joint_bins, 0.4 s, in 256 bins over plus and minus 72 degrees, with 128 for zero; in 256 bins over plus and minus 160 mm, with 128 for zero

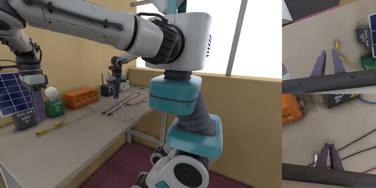R joints 95 24 -112 95 -97 72 101, 496 -115 40, 15 -9 -98, -47 -88 0, 9. L joints 111 57 -122 91 -78 75 110, 491 365 104, 0 0 -100, 99 -16 0, 21. Torso joints 298. Base. Camera -93 585 352, 46 -84 -30, -87 -48 2

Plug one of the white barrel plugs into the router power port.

130 145 128 123 133 121 64 0 128 128 128 128 128 128 128 41 128 128 128 128
